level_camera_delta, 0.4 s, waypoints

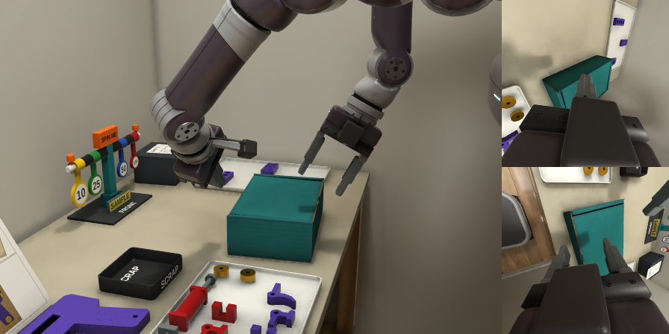R 127 320 913, -47 88 -3, -87 -46 20, 65. L -64 325 920, 19 69 70, 37 -71 60, 0. Base. Camera 1276, 0 31 95, 100 0 0

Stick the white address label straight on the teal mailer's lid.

R500500499 L501499499500500500503 B503497507
